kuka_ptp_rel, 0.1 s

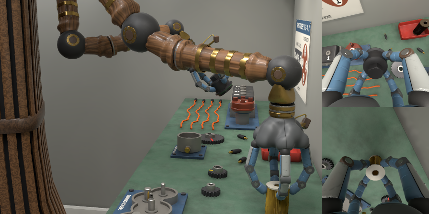R joints 36 35 9 50 -5 -84 60, 614 -695 79, 0 0 -100, -22 -98 0, 49, tips 0 -35 178, 35 -1 178, 1 34 178, -34 0 178. L joints -96 25 102 109 -5 -66 92, 691 90 216, 63 -16 -76, 18 -92 34, 63, tips 0 41 178, 42 0 178, 0 -41 178, -41 1 178. Torso joints 663. Base. Camera 174 -1655 500, 15 97 -21, 99 -16 0

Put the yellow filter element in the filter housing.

R: PTP_REL {A1 -0.14, A2 -0.28, A3 0.05, A4 1.77, A5 0.02, A6 -1.48, A7 -0.07}
R: GRIP(33.6)
L: GRIP(48.9)
